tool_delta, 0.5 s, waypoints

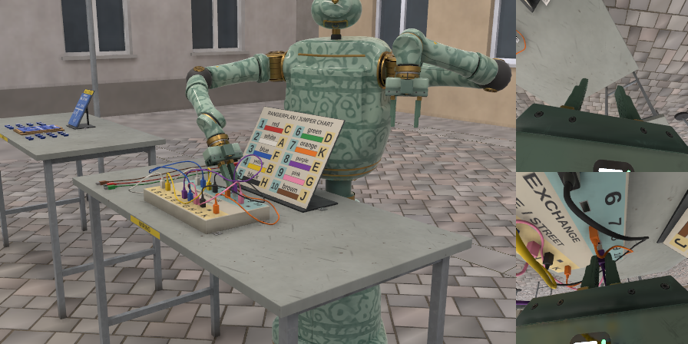R -79 452 1663, 33 83 -45, 82 -1 58, 12. L 399 249 1539, -5 99 -16, 97 1 -25, 50. Base. Camera 1395, 0 24 97, 100 1 0

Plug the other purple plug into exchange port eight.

R507498511501502499488 L500500500500500500500 B500500500
